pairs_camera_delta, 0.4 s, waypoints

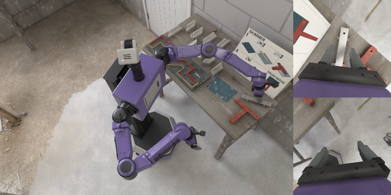R 301 255 1292, 56 37 74, 8 87 -49, 94. L 758 -2 1433, 44 56 71, -43 82 -38, 50. Base. Camera 2266, -14 -48 -87

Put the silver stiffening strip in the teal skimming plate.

R: position x=+0 y=+0 z=+0 | L: position x=+6 y=+19 z=+35 rotation rx=-0.2 ry=+0.5 rz=-0.1 | base forward=+0 left=+0 turn_left=+0.0
